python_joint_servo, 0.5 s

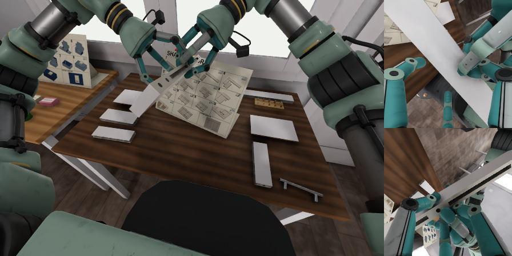R joints 97 3 -61 61 -91 118 89, 448 126 360, -49 60 -64, -34 55 77, 17, tips 0 -25 148, -8 6 136, -16 -1 144. L joints 96 52 -65 100 -82 99 -61, 458 155 333, -2 -72 -70, 5 -70 71, 97, tips 0 61 147, 47 -28 147, -47 -27 147. Torso joints 276. Base. Head 13 48. Camera 104 20 530, 65 15 -75, 23 -97 0
right.servo_j([1.699, 0.048, -1.062, 1.059, -1.587, 2.056, 1.548])
right.gripper.move(0.017)
right.move_thumb(0.000, -0.025, 0.148)
right.move_index(-0.008, 0.006, 0.136)
right.move_middle(-0.016, -0.001, 0.144)
left.servo_j([1.683, 0.916, -1.130, 1.743, -1.436, 1.723, -1.073])
left.gripper.move(0.097)
left.move_thumb(0.000, 0.061, 0.147)
left.move_index(0.047, -0.028, 0.147)
left.move_middle(-0.047, -0.027, 0.147)
torso.move(0.276)
base.move(0.000, 0.000, 0.000)
head.move(0.231, 0.838)

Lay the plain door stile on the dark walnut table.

right.servo_j([1.700, 0.048, -1.062, 1.059, -1.586, 2.056, 1.548])
right.gripper.move(0.003)
right.move_thumb(0.001, 0.003, 0.135)
right.move_index(-0.010, 0.002, 0.133)
right.move_middle(0.005, -0.021, 0.124)
left.servo_j([1.646, 0.879, -1.133, 1.642, -1.336, 1.800, -1.068])
left.gripper.move(0.100)
left.move_thumb(0.000, 0.058, 0.147)
left.move_index(0.050, -0.029, 0.147)
left.move_middle(-0.050, -0.029, 0.147)
